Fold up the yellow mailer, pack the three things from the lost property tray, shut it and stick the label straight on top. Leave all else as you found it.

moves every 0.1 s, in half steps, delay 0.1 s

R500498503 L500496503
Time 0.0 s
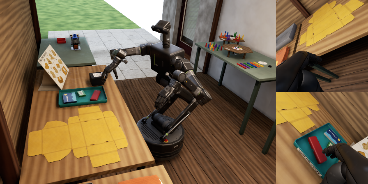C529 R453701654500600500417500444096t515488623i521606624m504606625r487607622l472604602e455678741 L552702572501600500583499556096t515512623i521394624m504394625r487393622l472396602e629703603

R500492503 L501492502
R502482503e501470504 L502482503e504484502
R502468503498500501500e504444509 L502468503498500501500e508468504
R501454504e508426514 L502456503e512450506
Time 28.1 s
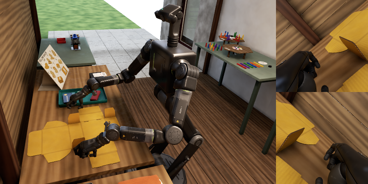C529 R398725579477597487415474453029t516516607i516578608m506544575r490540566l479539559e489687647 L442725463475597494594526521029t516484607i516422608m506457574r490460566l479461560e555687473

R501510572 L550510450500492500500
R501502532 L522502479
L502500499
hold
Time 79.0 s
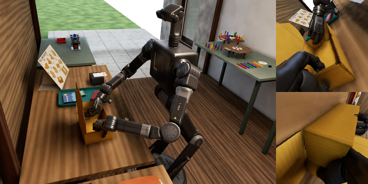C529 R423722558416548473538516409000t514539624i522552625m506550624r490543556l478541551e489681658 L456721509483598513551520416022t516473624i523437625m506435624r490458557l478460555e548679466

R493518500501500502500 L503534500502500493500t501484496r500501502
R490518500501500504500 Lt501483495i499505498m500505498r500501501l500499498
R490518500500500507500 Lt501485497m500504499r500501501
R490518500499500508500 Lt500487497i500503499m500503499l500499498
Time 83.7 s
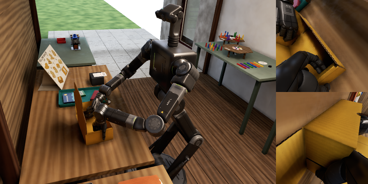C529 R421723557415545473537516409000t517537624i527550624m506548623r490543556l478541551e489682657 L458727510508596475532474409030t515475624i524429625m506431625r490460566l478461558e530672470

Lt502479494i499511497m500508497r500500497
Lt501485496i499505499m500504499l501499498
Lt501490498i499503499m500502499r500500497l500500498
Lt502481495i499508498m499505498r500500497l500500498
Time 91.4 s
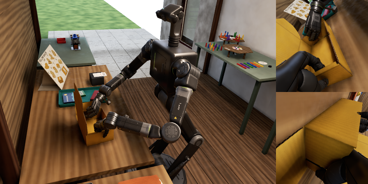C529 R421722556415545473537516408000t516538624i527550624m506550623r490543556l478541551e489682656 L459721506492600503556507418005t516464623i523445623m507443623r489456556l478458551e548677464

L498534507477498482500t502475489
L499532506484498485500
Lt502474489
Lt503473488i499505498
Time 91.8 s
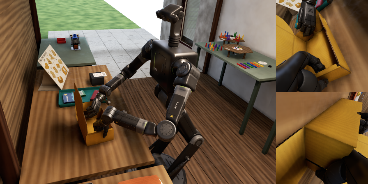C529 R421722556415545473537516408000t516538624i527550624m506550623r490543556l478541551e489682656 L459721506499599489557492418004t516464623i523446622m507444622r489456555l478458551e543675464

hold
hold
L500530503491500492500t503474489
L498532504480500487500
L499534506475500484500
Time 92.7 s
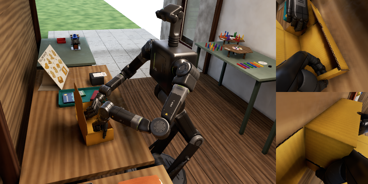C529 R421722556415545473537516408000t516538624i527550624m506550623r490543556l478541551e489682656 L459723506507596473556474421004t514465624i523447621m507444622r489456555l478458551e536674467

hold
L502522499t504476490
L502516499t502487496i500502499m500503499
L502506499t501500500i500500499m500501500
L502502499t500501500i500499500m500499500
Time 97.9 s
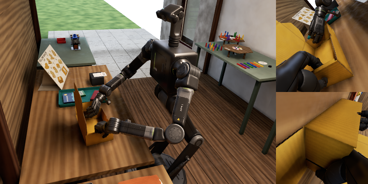C529 R421722556415545474537516408000t516537624i527550624m506549623r490543556l478541551e489682656 L459721505483597514555521419006t515461623i523442625m506439625r490458554l478458551e553679464

L501534504493500488500t500498500i499500500m500502500r500499503l500501501
L501534504492502486500t500499500
L501536504492502486500r500500504l501501502
Lr500500505
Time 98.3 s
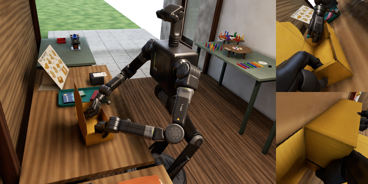C529 R421722556415545474537516408000t516538624i527550624m506550623r490543556l478541551e489682656 L459721505484598511555519419007t515462624i523441625m507438625r490458554l478459551e552679464

L501536504496502488500i501500500l501500502
hold
Lm500502499r499499506l500500502
hold
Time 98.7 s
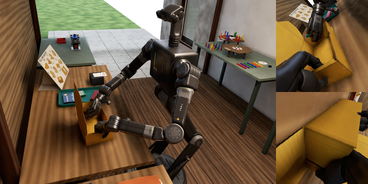C529 R421722556415545474537516408000t516537624i527550624m506549623r490543556l478541551e489682656 L459721505484598509555517418008t515462623i524440625m507438626r490461554l478459554e552678464

L502526506t501500500m500501500r500499503l500500501
L502512506t500501500m500501500r500499500l500500499
L500504507i500499500m500499500
L500502507t500502500i500498500
L499486506497506490500t500503500i500497500m500498500
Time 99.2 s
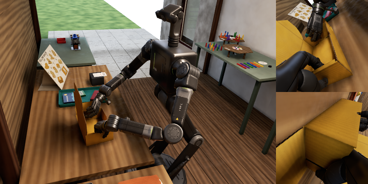C529 R421723556415545474537516408000t516537624i527550624m506549623r490543556l478541551e489682656 L459721505487599509556515418009t515463623i524440625m507437626r490460554l478459553e551678464

L495460504492512486500t500503500i500497500m500497500
L491434502488518484500t500503500m500498500r500500501
L490422500485520484500t500504501r500501503l501500502
L495438496488516487500t500504501i500499500m499501500r500501507l500500503
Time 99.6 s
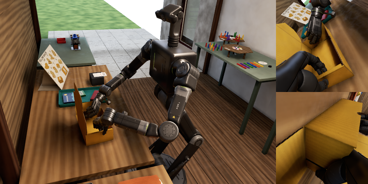C529 R421722556415545474537516408000t516537624i527550624m506549623r490543556l478541551e489683657 L459712505495600504549506413016t515466623i524436625m507434626r490460555l478459553e545674462

L502466486t500504501l501501505
L507498482r499498506
L505516486r500499504l501501503
R496520508500498507500 L501524494r500499503l501501502
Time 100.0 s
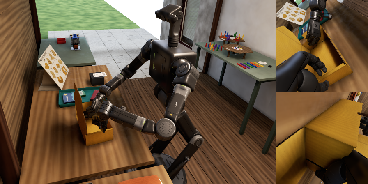C529 R421722556415545473537516408000t516537624i527550624m506549623r490543556l478541551e489682657 L460707502500600500545500411019t515470624i524436625m506435626r490460562l478460558e540669461

L500524500r500500502
L500520500r500500502
L500522500
L500524497m501499500
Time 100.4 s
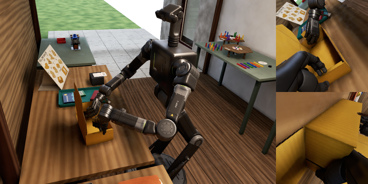C529 R421722556415545473537516408000t516537624i527550624m506549623r490543556l478541551e489682657 L460710502499600500545501411018t515470625i524437625m506437625r490460565l479461559e541671461

L500524497i500497501
hold
Li500496502m500497501
hold
Rt502528487i494490495m499490494 Li500495503m500496501
R496516508t501510497i498497499m500497498 Li500494503
R496510505t500499500i501500500m500501500
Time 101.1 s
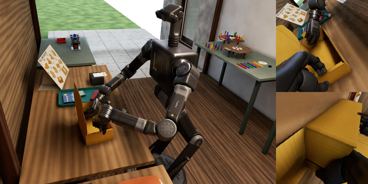C529 R421723556415545473537516408000t516537624i526550624m506549623r490543556l478541551e489682656 L460710502499600501545502411018t515471625i523438625m506436625r490460566l479461559e542671461

R497506502t500499500i501501500m500501500 Li500493502m500497501
R498502501t500499500i501502500m500502500 Li501492502m500498501
R498500501t500499499i500503499m500503500
R498498501t500496500i501507500m500507501r500499502l500499501 L501524494496500498500i501491502
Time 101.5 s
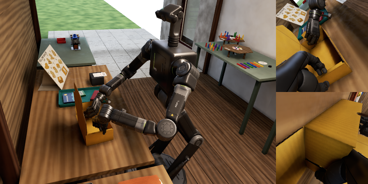C529 R421722557414544473537517409002t517534625i528553624m506551623r490543556l478541551e490683656 L460710502499600501545502410019t515471625i523438625m506435625r490460566l479461559e542671461

R496496501t499489499i499513500m500514501r501497503
R497492500499500498500t498482500i499517502m500518502r500500505l500499504 Li501491502
R501474502499502486500t498481499i499515501m500516501r500499504 Li501490503m500499501
R508456504501506472500t499490500i497510501r500500507l501499506 L500524497
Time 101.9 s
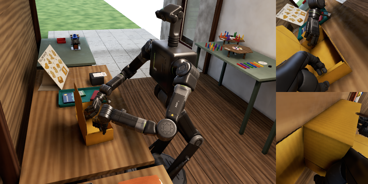C529 R421721557414544473537516408030t515522624i527567625m506567625r490541559l478540553e490683657 L460710502498600501544502410019t515470625i524437625m506434625r490460566l479461559e542671461

R511444504502510463500t500500501r500499505
R515446504503510460500m500502500r500500504l501499504 Li501489502m500500501
R512446503501510459500t500504500r500500502
R510448507500512460500 Li501488502
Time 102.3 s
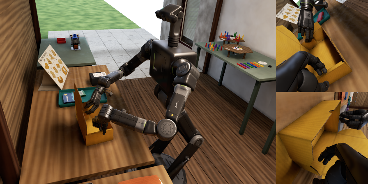C529 R425711558426564478534508406041t515518625i524574625m506574625r490540565l479539558e485678658 L460709502498600501544502410019t515470625i523438625m506435625r490460566l479461559e542671461

R502452523491526464500l500500501
R494460542481542472500
R490464553476554475500 Li501487503
R487464555475556476500 Lm500500501
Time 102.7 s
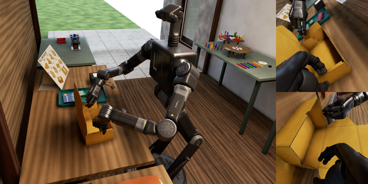C529 R426702564439578486515493401040t515519624i524574625m506574625r490540566l478539560e484676661 L460710502498600501544502410019t515470625i524437625m506435625r490460566l479461559e542671461

R485466556475556476500e545526513 Li501486503
R481470557475556476500e545528506 Le502500499
R476482558476556475500 Li501486502
R468494557476556475500 Li501485502
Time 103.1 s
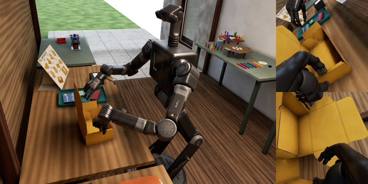C529 R424696576448585493475477406040t515519624i524574625m506574625r490540566l478539560e493680664 L460709502498600501544502410019t515470625i523437625m506435626r490460566l479461559e542671461

R462510556476558475500
R460522550476556475500
R463536543476556475500 Lm500500501
R467546535476556475500 Li501485503
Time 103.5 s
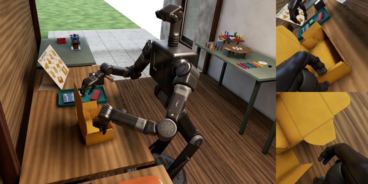C529 R418698587461592495438470428040t515519624i524574625m506574625r490540566l478539560e500686661 L460710502498600501544502410019t515470625i523437625m506435625r490460566l479461559e542670460

R477558522478556477500 L500524497i501484503
R486566511478554477500
R493570500484540485500
R495570496491524492500 Lm499500500
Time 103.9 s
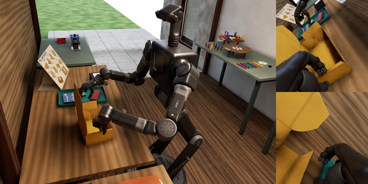C529 R415710592474596492412472461040t515519624i524574625m506574625r490540566l478539560e507694651 L460710502498600501544502410019t515470625i523436625m506435626r490460566l479461559e542670460

R501570492498508497500
R503562488 Li502484503
R502542489 Lm501500500
hold
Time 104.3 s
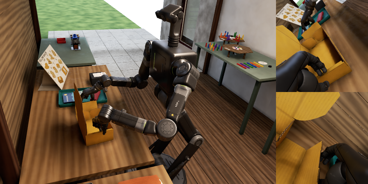C529 R416722590475596491409474468040t515519624i524574625m506574625r490540566l478539560e513697645 L460709502498600501544502410019t515470625i524436625m505436626r490460566l479461559e542670460

hold
R497500500
Li501484502
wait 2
R493502500
R492504499 Li502484502
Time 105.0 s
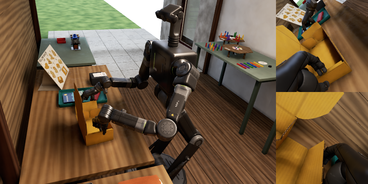C529 R416723590475596491409473468040t515519624i524574625m506574625r490540566l478539560e514698644 L460710502499600501544502410020t515470625i524436625m507436626r490460566l479461559e542670460

hold
hold
hold
R500512490
R504524479
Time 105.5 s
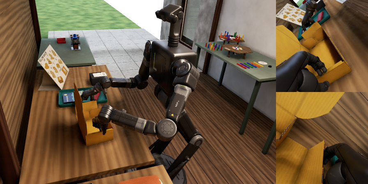C529 R415724590475596491409473468040t515519624i524574625m506574625r490540566l478539560e513698644 L460710502498600501544502410020t515470625i524435625m507436625r490460566l479461559e542670460

R508532474500500497500 Lm499499500
R508532474 Li501484503
R506520475t500501500
R508510474
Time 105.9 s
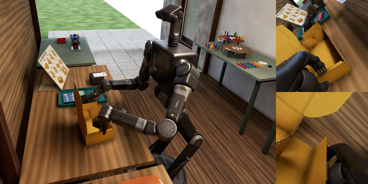C529 R417729586476597491409474467040t515519624i524574625m506574625r490540566l478539560e515699640 L460710502498600501544502410020t515470625i524435625m506435625r490460566l479461559e542670460

R509508476t503500501 Lm501500500
R509504476t503498501 Li502484503
R507492480t504497501
R505478484497498500500t504496501
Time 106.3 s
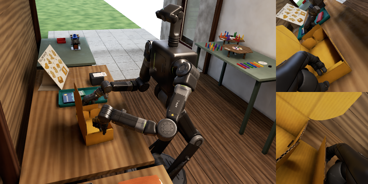C529 R418729582476597492409474468037t513522624i523574625m506574625r490540566l478539560e516700637 L460710502499600501544502410020t515470625i524436625m506435625r490460566l479461559e542670460

R503466488486494495500t506496501
R505460486474488489500
R507462482468480484500t509496501
R509462476464472482500t511496501
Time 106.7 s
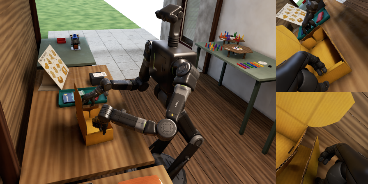C529 R419723580478596484409474466038t509521624i524574625m506574625r490540566l478539560e514699639 L460710502499600501544502410020t515470625i524436625m507435625r490460566l479461559e542670460

R513464470464466482500t513496501
R513468465466462481500t515496501
R515478464472466483500t517496501
R515490466481472484500t519497501 Li502482503
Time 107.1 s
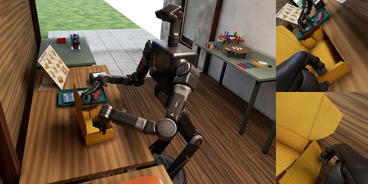C529 R421715576494592460416474453039t507520624i524574625m506574625r490540566l478539560e506694650 L460710502499600501544501410019t515470625i524437625m507435625r490460566l479461559e542670460

R515496466485474486500t520497501i499500500
R516500465486474488500t519497501
R522502456487468490500t516496501 Li502481503
R523502458491462492500t507493501e472496476
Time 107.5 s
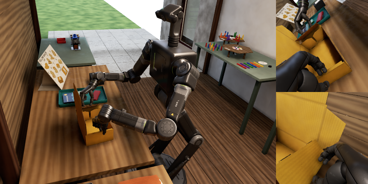C529 R422710571509586451424474441036t522523624i523574625m506574625r490540566l478539560e498690652 L460710502499600501544502410019t515471625i524436625m507435625r490460566l479461559e542670460

R509502488492458503500t500489501
R489496526491458514500t493496500i501499500
R481496544492464519500t488501500
R485498536494472522500t489503500
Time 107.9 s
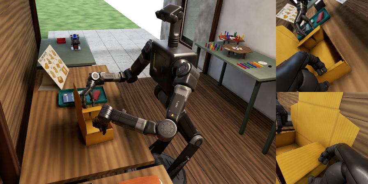C529 R425710568522584451443470424043t527516625i523574625m506574625r490540566l478539560e492688650 L460709501499600502544502410020t515471625i524435626m507435625r490460566l479461559e542670460

R489504531497476522500t493503500
R490504530497478522500t497502500 Li501483502
R488502534497480522500
R488502537498482524500
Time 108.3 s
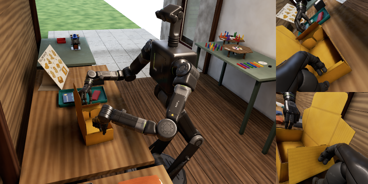C529 R423710576518586451462460416040t516519625i524574625m506574625r490540566l478539560e490686651 L460709502499600501544502410020t515471625i524435626m507435625r490460566l479461559e542670460

R486500538498482524500
R486498538497484522500
R489498526498490514500
R494502509499496506500
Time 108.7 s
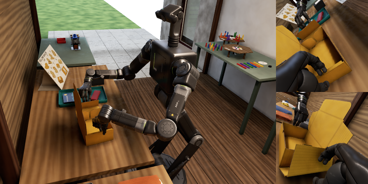C529 R421710583509587452480454414039t515520625i524574625m506574625r490540566l478539560e489684653 L460710502499600501544502410020t515471625i524435625m507435625r490460566l479461559e542670460

hold
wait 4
R499500498
hold
hold
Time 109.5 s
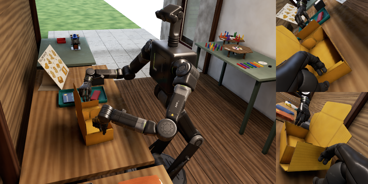C529 R420710584508587451483453413039t515520625i524574625m506574625r490540566l478539560e489684654 L460710502499600501544502410020t515471625i524435625m507435625r490460566l479461559e542670460

hold
R504510489493496500500
R512520476486492501500
R517528470480490503500
R515526471479490506500
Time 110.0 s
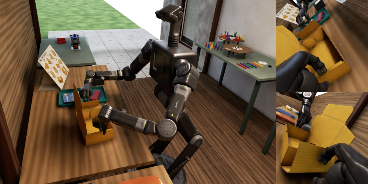C529 R422712581509584446486448416039t515520625i524574625m506574625r490540566l478539560e490685652 L460710502499600501544502410020t515471625i524436625m507435625r490460566l479461559e542670460

R516526478477486510500 Li502483503
R517524482473482518500
R519512478472480519500i499500500
R521498469474478515500
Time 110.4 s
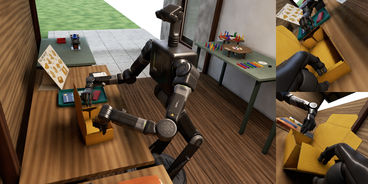C529 R426717577508574434500433425039t515520625i524574625m506574625r490540566l478539560e491689646 L460709502499600501544502410020t515471625i524436626m507435625r490460566l479461559e542670460

R519488463480476507500
R518486464488476501500
R515486464494480499500
R513488465499486498500i501500500 Li501483502
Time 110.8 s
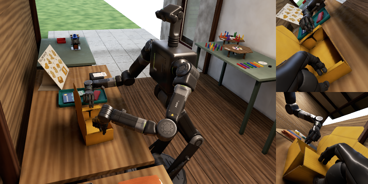C529 R430714570515566427514425435040t515519625i523574625m506574625r490540566l478539560e488689639 L460709502499600501544502410020t515471625i524436626m507435625r490460566l479461559e542670460

R514492462506494501500
R514494462512498503500
R513500465525500506500
R512504466532500509500
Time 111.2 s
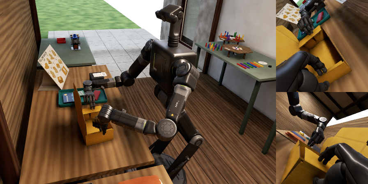C529 R433712563518570431518429432040t515519625i524574626m506574625r490540566l478539560e488689636 L460710502499600501544502410020t515471625i524436626m507435625r490460566l479461559e542670460

R508508474530500507500
R504508485525500506500t500502499
R503510488522500506500
R502510489521500504500 Li502482502
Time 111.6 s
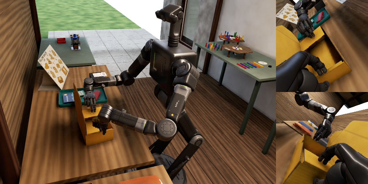C529 R435714560514583447521445419042t514518624i524574626m506575625r490540566l478539560e487688638 L460710502499600501544502410020t515471625i524436626m507435625r490460566l479461559e542670460

R500508490514500502500t501505500i499498500m500499500
Rt502509499i499496499m500497499r500500498l501500498
R499506496500500500500r500500497
Rl501500497
